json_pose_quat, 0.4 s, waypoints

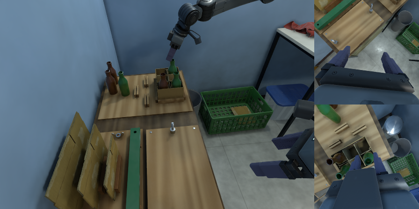R 274 -459 164, 26 -29 -92, -75 -67 0, 40. L 445 144 214, 10 -55 -83, -99 -10 -5, 94. Base. Camera 759 192 593, -37 -63 -68, -83 56 -7
{"right": {"position": [0.274, -0.459, 0.164], "rotation": [0.080, 0.894, -0.401, 0.181], "gripper": 0.040}, "left": {"position": [0.445, 0.144, 0.214], "rotation": [0.178, 0.703, -0.648, 0.233], "gripper": 0.094}, "base": [0.000, 0.000, 0.000]}

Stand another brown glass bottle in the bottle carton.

{"right": {"position": [0.342, -0.511, 0.175]}, "left": {"position": [0.446, 0.144, 0.214]}}
